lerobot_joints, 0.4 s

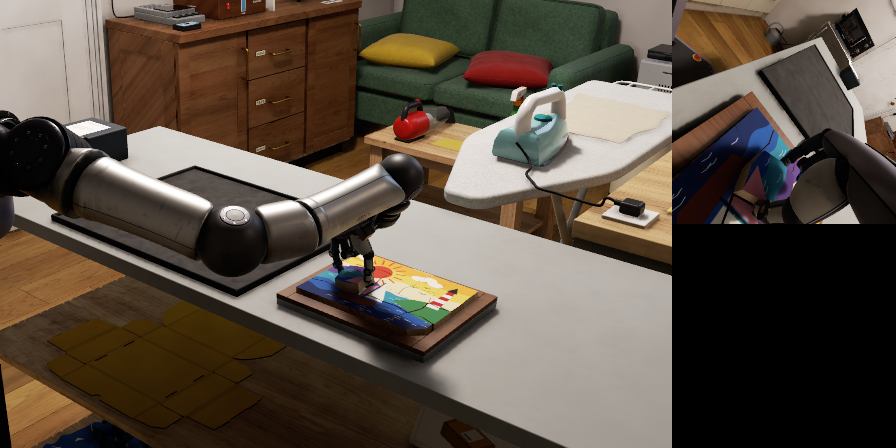R joints 144 107 48 75 -74 -93 -93, 331 -520 890, 5 -11 -99, 41 91 -8, 27, tips 12 12 104, 12 66 105, 6 38 53, -9 36 47. Torso joints 741. Base. Camera -913 -849 1522, 88 26 -39, 29 -96 3
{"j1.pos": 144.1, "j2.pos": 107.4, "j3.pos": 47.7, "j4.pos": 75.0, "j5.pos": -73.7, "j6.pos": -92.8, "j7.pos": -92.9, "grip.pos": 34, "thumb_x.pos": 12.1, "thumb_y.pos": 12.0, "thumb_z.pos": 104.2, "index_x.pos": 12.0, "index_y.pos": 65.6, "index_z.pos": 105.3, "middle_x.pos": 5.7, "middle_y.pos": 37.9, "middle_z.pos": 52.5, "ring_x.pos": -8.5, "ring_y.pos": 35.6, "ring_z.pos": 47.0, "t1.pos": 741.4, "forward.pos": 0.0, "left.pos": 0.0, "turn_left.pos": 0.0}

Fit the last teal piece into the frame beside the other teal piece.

{"j1.pos": 146.5, "j2.pos": 99.4, "j3.pos": 34.9, "j4.pos": 63.6, "j5.pos": -61.0, "j6.pos": -92.9, "j7.pos": -97.5, "grip.pos": 14, "thumb_x.pos": 12.7, "thumb_y.pos": 24.6, "thumb_z.pos": 102.4, "index_x.pos": 13.4, "index_y.pos": 52.8, "index_z.pos": 103.3, "middle_x.pos": 5.7, "middle_y.pos": 37.4, "middle_z.pos": 53.2, "ring_x.pos": -8.5, "ring_y.pos": 35.2, "ring_z.pos": 47.7, "t1.pos": 741.4, "forward.pos": -0.1, "left.pos": 0.2, "turn_left.pos": 0.0}
